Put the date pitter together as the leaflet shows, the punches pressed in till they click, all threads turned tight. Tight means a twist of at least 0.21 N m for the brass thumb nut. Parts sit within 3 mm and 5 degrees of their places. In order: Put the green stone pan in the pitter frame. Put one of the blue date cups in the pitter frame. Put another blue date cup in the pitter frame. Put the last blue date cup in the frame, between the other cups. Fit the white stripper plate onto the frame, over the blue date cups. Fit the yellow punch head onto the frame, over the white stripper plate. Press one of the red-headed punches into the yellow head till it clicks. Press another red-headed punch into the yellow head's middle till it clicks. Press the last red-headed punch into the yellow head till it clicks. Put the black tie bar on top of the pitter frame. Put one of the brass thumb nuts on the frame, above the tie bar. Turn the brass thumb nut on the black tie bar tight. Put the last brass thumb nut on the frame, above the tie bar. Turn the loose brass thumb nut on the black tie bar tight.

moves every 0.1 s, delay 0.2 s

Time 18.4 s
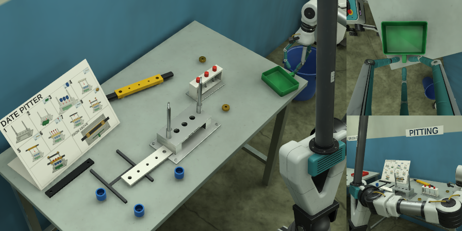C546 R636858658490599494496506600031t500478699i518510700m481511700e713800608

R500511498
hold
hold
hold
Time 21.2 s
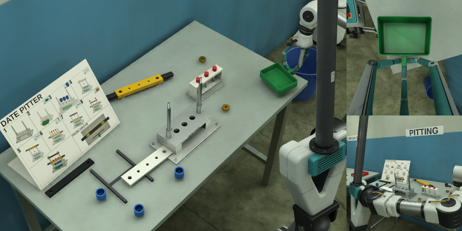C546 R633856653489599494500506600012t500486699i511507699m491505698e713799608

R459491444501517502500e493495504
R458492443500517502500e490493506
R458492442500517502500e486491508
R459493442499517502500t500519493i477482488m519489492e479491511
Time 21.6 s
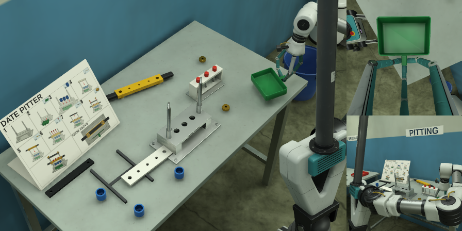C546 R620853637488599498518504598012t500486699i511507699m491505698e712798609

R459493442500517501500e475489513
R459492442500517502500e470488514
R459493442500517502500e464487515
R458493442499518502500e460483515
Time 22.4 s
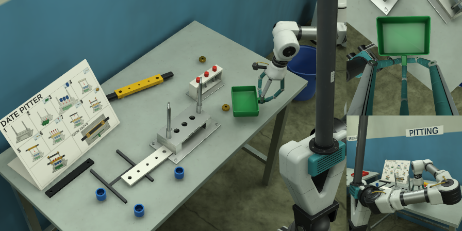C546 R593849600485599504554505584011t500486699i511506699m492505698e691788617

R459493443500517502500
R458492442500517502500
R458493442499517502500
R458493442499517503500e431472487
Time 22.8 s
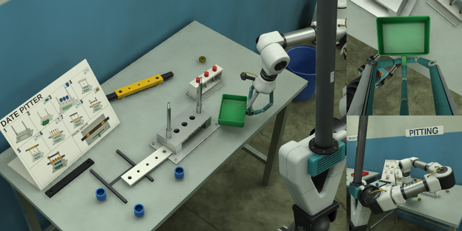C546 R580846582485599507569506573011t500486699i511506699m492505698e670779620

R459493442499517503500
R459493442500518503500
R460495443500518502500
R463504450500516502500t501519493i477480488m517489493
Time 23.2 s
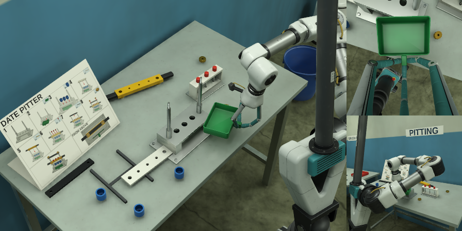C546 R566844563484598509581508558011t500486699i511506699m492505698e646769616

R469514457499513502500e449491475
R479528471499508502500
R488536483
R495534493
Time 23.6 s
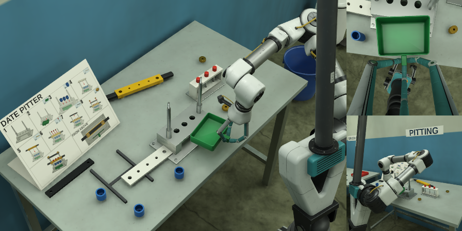C546 R554846547484598512590509543012t500486699i512506699m492505698e624762606

R499527496
R500521498t501519493m515489493
R500517499
R500511499
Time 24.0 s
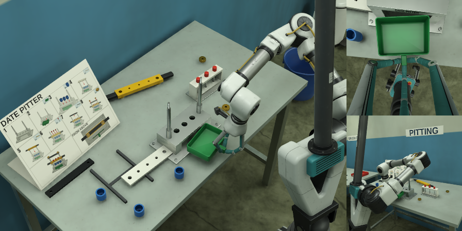C546 R552857544484598512591510541012t500486699i512506699m492505698e616765605

hold
hold
hold
hold
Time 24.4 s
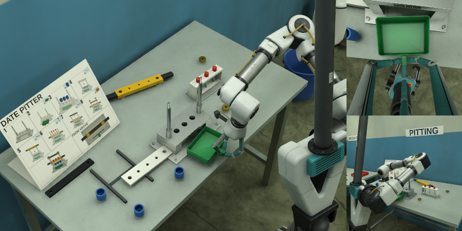C546 R552861544484598512591510541012t500486699i512506699m492505698e615767605

Rt501519493i477481487m514490494
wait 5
R500499499501500500500
hold
hold
Rt501519493m513490495
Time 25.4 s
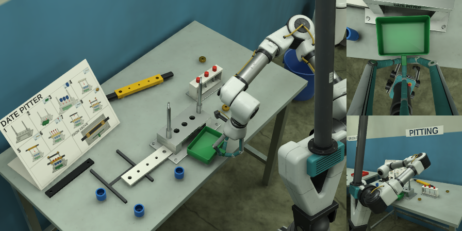C546 R552861545484598512591510541012t500486699i512506699m492505698e615767605

hold
Rt501519493i476481487
Rt501519493
R498500500500501500500t501519493
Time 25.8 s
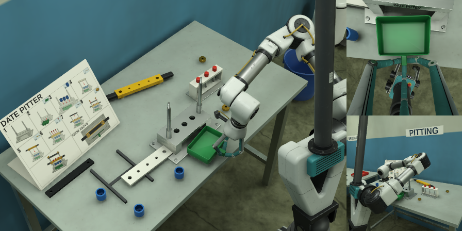C546 R552861545484598512591510541012t500486699i512506699m491505698e615767605

R497501501500502500500t501519493i477480487
R495502503499503500500t501519493
R495502503499503500500t501519493
R495501504t501519493m513490495
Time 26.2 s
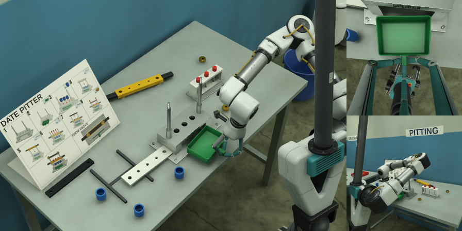C546 R552861545484598512591510540012t500486699i511506699m491505699e614767605

R495499504t501519493
R495499505t501519493
R497499506t501519493
R499499506t501519493
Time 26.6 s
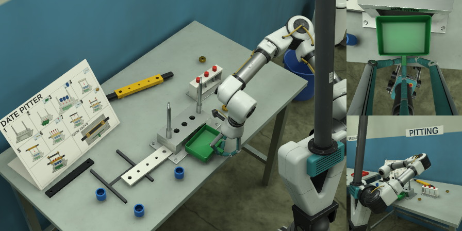C546 R550862547484598511592510538012t500486699i511506699m491505699e615769606

R500499506t501519493
R500499506t501519493
R498499506t501519493
R497499505t501519493i477480487m512491495
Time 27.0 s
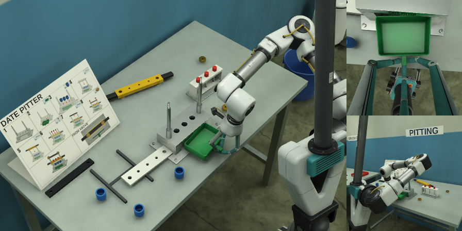C546 R550862549484598511592510538012t500486699i511506699m491505699e616769607

R495499504t501519493
R494499503501501500500t501519493
R493499503t501519493
R493499501500502500500t501519493
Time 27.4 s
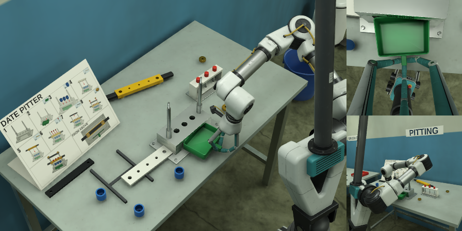C546 R549862551484598511592510538012t500486699i512506699m491505699e617770607

R493499500500503500500t501519493m512490494
R492499500500503500500t501519493
R492499499500503500500t501519493m511490495
R492499499500503500500t501519493
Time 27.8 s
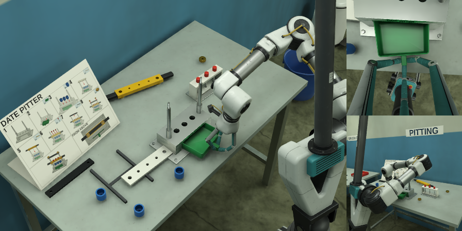C546 R547862552485598512593510536012t500486699i512505699m492505699e616770607

R494499499t501519493
Rt501519493
Rt501519493
Rt501519493
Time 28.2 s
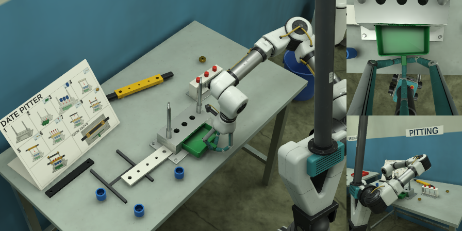C546 R544862552485598512594510533012t500486699i512505699m491505699e614770606

Rt501519493
Rt501519493
Rt501519493
Rt501519493
R497499500501501501500t501519493
R491499502501503501500t501519493i477480487
R483499505501505500500t501519493e491501495
R478500510t501519493e491503496
R477500514501503500500t501519493e493505498
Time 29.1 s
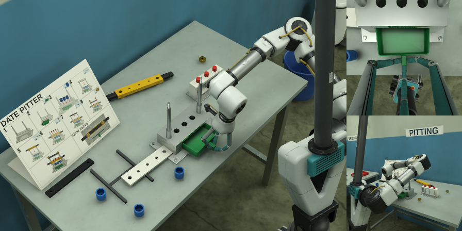C546 R543862553485598513594510531012t500486699i512505699m491505699e613770606

R477500517t501519493e497508502
R478500519t501519493e498509503
R479500518t501519493e498507502
R482501515t501519493e499505502
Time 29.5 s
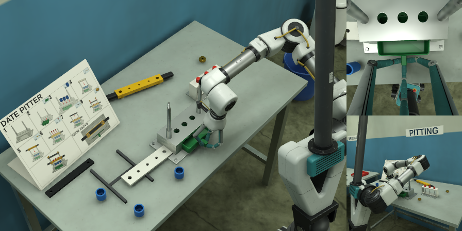C546 R535862557486598514596510528012t500486699i512505699m491505699e611771605

R488500509t501519493
Rt501519493
Rt501519493
R499499500500500501500t501519493
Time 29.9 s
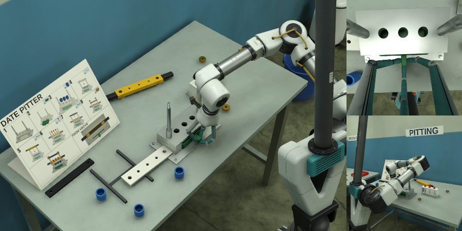C546 R530863562486598514595510528012t500486699i512506699m491505699e610773605

Rt501519493
Rt501519493
Rt501519493m511490495
Rt501519493
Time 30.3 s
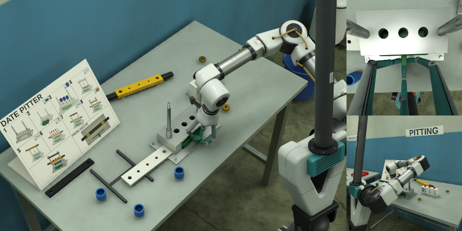C546 R530863562485598514595510528012t500486699i511506699m491505699e610773605

Rt501519493i478479487
Rt501519493
Rt501519493
R500499499t501519493
Rt501519493
Rt501519493
Rt501519493
Rt501519493
R499499499500500500500t501510497i488489495m506495498
Rt500501500i500500501m500500501
Rt500499500i501500500m499500500
Rt500498500i501500500m499500500
Rt500498499i502500499m498500499
Rt500498499i502500499m498501499
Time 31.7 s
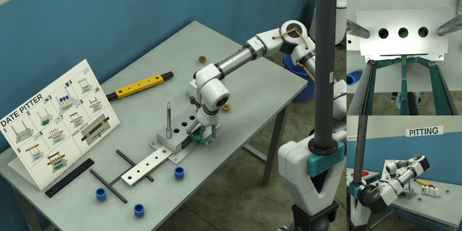C546 R530863562485598513595510528016t500484699i513507700m489506699e610773605

Rt500498499i502501499m498501499
Rt500499500i502501500m498501500
Rt500500501i502502500m497502501
Rt500500501m497502501
hold
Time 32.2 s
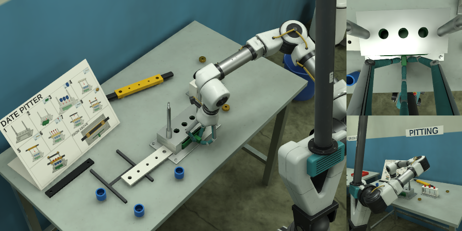C546 R530863562485598513595511528022t500481698i516508699m486507698e610773605

hold
R500490499t500499500m499501500
R499479500
R499463500
R499452500
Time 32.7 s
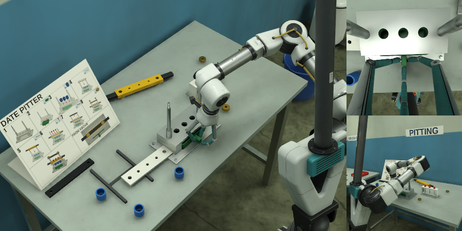C546 R530862562485598513595511528025t500481699i517509699m484509699e610773605

R499443499
R500438499
R500436498
R500436498e509474489
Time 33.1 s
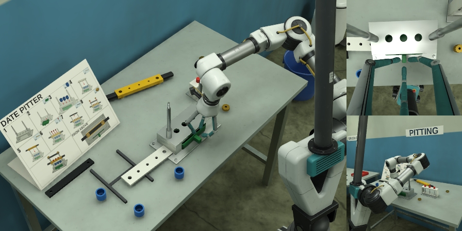C546 R530849563485598514595511528026t500481699i517509699m483509699e613767604

R500436498
R499436498
R500437499
R500441499
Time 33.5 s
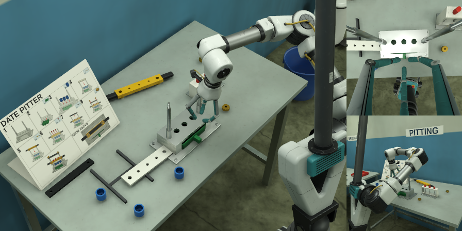C546 R530828563485598513595511528026t500480699i517509699m483509699e616758600

R500450498
R500461498
R499475498
hold
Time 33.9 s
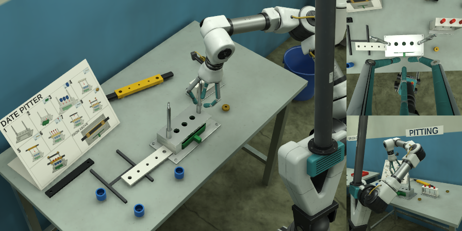C546 R530809563485598513595511528026t500480699i517509699m483509699e617751596

hold
hold
hold
R500500499
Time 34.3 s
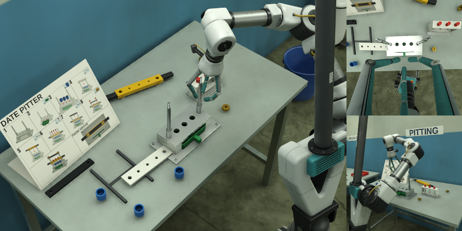C546 R530803563485598513595511528026t500480699i517509699m483509699e617749594

Re501498500
Re501496500
R500500499
Re502494500
R499502499e502493499
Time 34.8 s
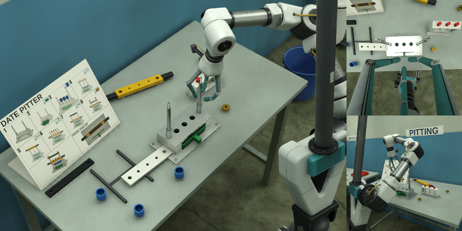C546 R530803563485598514595510528026t500480699i517509699m483509699e618748594

Re503489498
Re503488498
Re503488499
Re503487499
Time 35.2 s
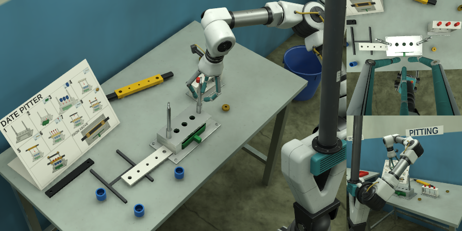C546 R530803563485598514595510528026t500480699i517509699m483509699e619745593

Re503486498
Re503487499
Re502486498
Re502486498
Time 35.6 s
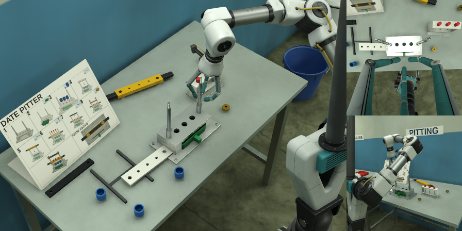C546 R530803563485598514595511528026t500480699i517509699m483509699e620740592

Re502486498
Re502487499
R500499499e501486498
Re501486498
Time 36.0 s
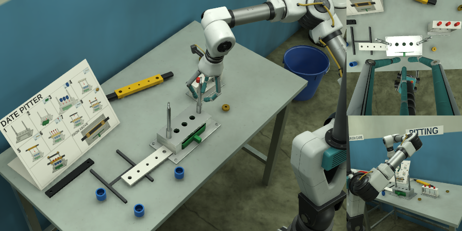C546 R530803563485598514595510528026t500480699i517509699m483509699e621735591

Re501487499
Re500486499
R500499499e500488499
R500498498e500491499
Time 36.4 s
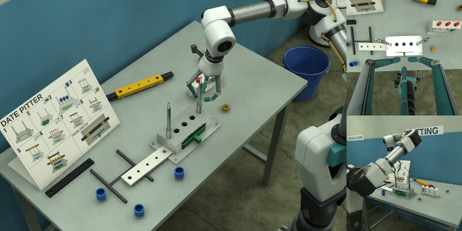C546 R530803563485598513595510528026t500480699i517509699m483509699e621730590

Re500495500
hold
hold
hold
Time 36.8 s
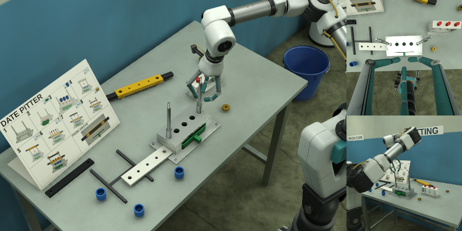C546 R530803563485598513595510528026t500480699i517509699m483509699e621726590

hold
hold
B503502505
B508507516
B515513530
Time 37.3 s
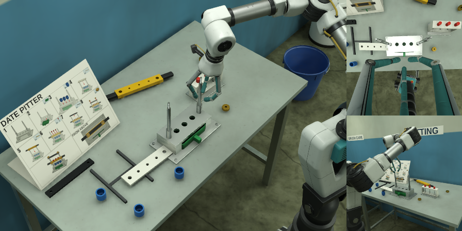C546 R530803563485598513595511528026t500480699i517509699m483509699e621726590

B522519543
B528524554
B533528564
B536531571
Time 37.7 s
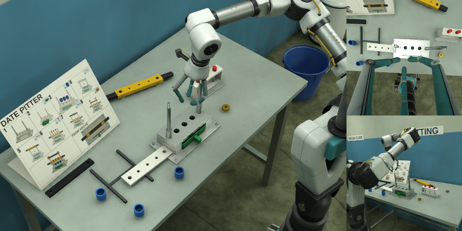C546 R514803556484598512592511537026t500480699i517509699m483509699e605726590

B538533576
B539534578
B538533577
B536532573
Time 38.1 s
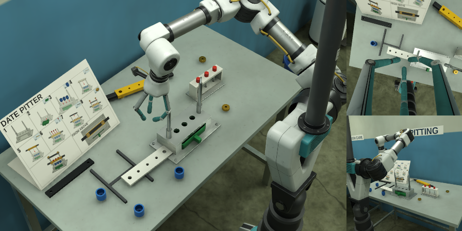C546 R481803535482598508582510556026t500480699i517509699m483509699e564726588

B533529568
B530526560
B525521549
B519516537
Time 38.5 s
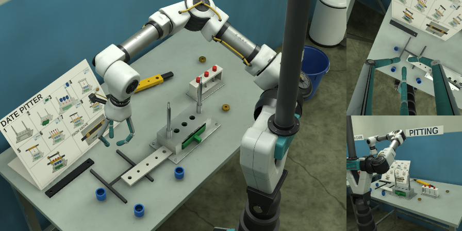C546 R453803507481598505569510572026t500480699i517509699m483509699e524726578

B512509524
B505504510
hold
hold
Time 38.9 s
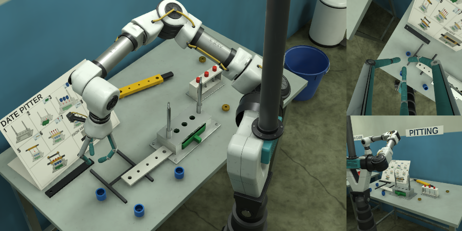C546 R442803492480598503562510578026t500480699i517509699m483509699e503726569

hold
hold
hold
hold
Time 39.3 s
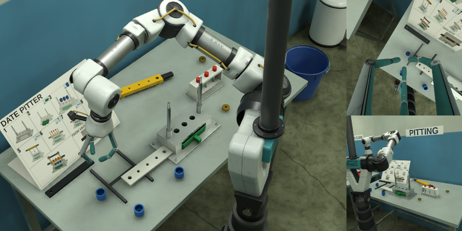C546 R443803494480598502562511578026t500480699i517509699m483509699e503726569

R509505502500498500500t500494500i506504500m494504500
R519512507500496499500t500489500i510506500m490506500
R533521514500493498500
R543528518500490498500
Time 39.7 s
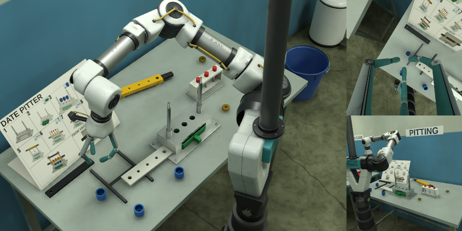C546 R444803494480598502561511579033t500477699i520511699m480511699e503726569

R551533521500488498500
R555535523500487497500
R556536523500487497500
R556536523500488497500
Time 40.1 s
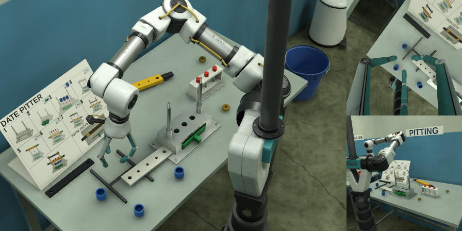C546 R458813500482598500552510585048t500470699i527515699m473515699e506729579

R555536523500488497500e520517535
R555536523500487497500e521518534
R555536523500487496500e522517533
R556537523500487496500e522521532
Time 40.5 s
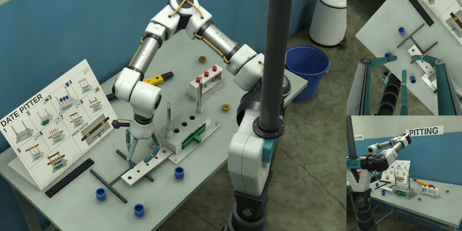C546 R476825509484599497540509591048t500470699i527515699m473515699e512735592

R555537523500485496500
R554538522500484496500
R550540521499486496500
R545541519499490497500
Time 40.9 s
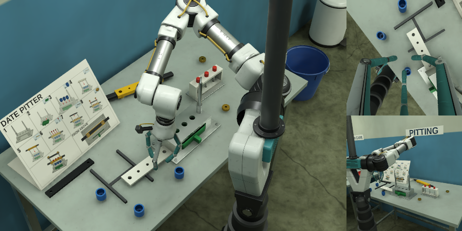C546 R494838517489599495525508597049t500470699i527515699m473515699e519740602

R535539514
R523534508e506521508
R512523503
hold
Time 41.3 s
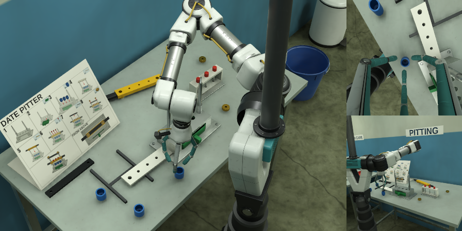C546 R508851523492599493514509599049t500470699i527515699m473515699e526750611

hold
hold
hold
hold
hold
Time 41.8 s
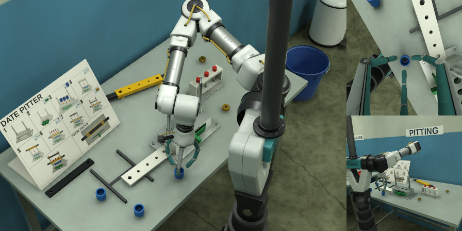C546 R510855524492599493514508599049t500470699i527515699m473515699e525753611

R500504499
R500509500501500500500
R500514500
R500514500
R501513499
R501511499
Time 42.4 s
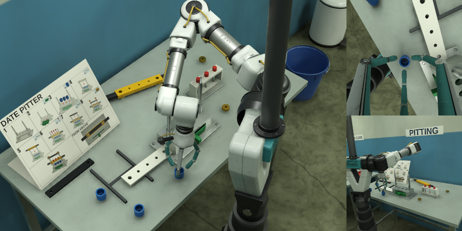C546 R510858524492599493514508599049t500470699i527515699m473515699e524755611

R501507499
hold
R500501499
hold
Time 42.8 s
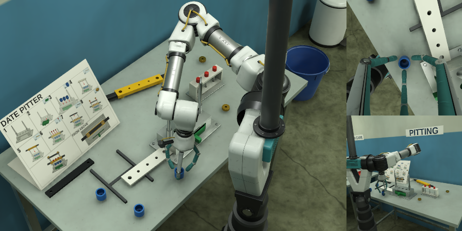C546 R510862524492600494514507599049t500470699i527515699m473515699e523758611

hold
hold
Rt500505500i496498500m505497500
Rt500510500i491495500m509495500
Rt500502499i496498499m504498499
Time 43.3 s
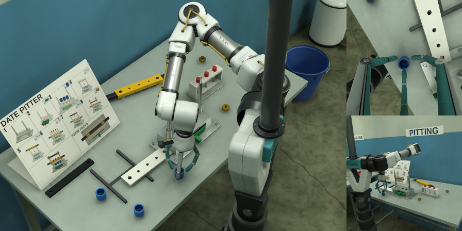C546 R510862524492599494514507599048t500470699i527515699m473515699e523758611

Rt500506499i491495498m509495498
Rt500503500i498499500m503498500
Rt500502501i502501501m498501501
Ri497498500m503498499
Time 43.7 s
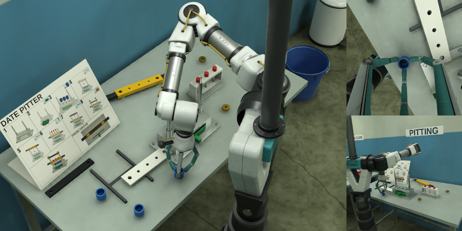C546 R510862524492599494514507599032t500477698i519511698m481511699e523758611

Rt500504498i491494497m509494497
Rt500505498m510494497
Rt500508497i490495497m510495497
Rt500508498
